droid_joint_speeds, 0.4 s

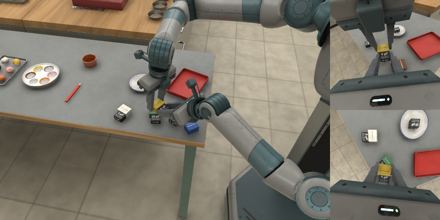R joints 31 73 -34 120 -111 100 121, 454 -496 86, 1 -14 -99, -99 -12 0, 44. L joints 52 -17 -78 82 -136 53 6, 445 -447 88, 8 -77 -63, -99 -10 0, 37. Torso joints 766. Camera 880 86 843, -42 -52 -74, -77 63 0

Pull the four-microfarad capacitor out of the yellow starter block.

[0.00, 0.00, 0.00, 0.00, 0.00, 0.00, 0.00, 0.73, 0.04, 0.05, 0.00, 0.10, 0.03, 0.15, 0.05, 0.79, 0.000]
